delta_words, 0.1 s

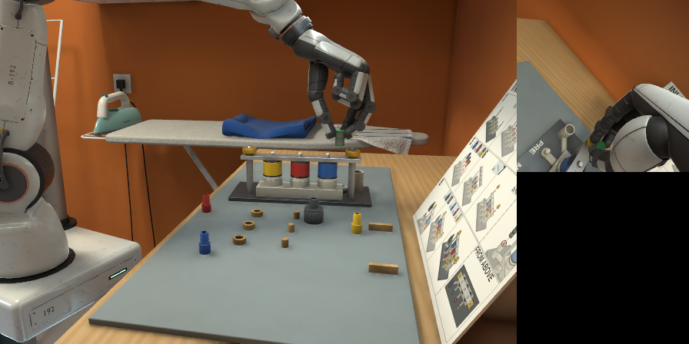R 160 161 932, 3 99 -12, 100 -3 0, 9, tips 22 50 176, 34 77 178, 9 82 178, -14 61 79, -31 60 72. Base. Camera 320, 0 26 97, 100 1 0

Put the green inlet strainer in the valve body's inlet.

R right 37 down 5 away 29 tipaway 1 ccw 8 tipright 1 close 9t500509498i499496498m500494498r500500500l501500500 B500500500
